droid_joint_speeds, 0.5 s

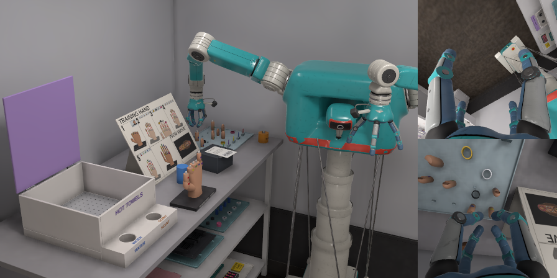R joints 124 97 105 97 66 48 62, -117 -676 107, 2 -1 -100, 75 -66 2, 24, tips 0 -19 123, 19 0 123, 0 19 123, -19 0 123. L joints 102 46 -70 83 -74 101 -30, 489 147 350, 0 0 -100, 0 -100 0, 126, tips 0 73 123, 73 0 123, 0 -73 123, -73 0 123. Torso joints 462. Base. Camera 2021 205 921, -87 -33 -36, -36 93 0

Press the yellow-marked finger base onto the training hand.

[0.02, 0.06, 0.10, -0.08, -0.08, -0.09, 0.09, 0.81, 0.000, 0.000, 0.000, 0.000, 0.000, 0.000, 0.000, 0.000, 0.000, 0.000, 0.000, 0.000, 0.00, 0.00, 0.00, -0.01, 0.00, 0.00, 0.00, 0.00, 0.000, 0.000, 0.000, 0.000, 0.000, 0.000, 0.000, 0.000, 0.000, 0.000, 0.000, 0.000, 0.000, 0.000, 0.000, 0.000]
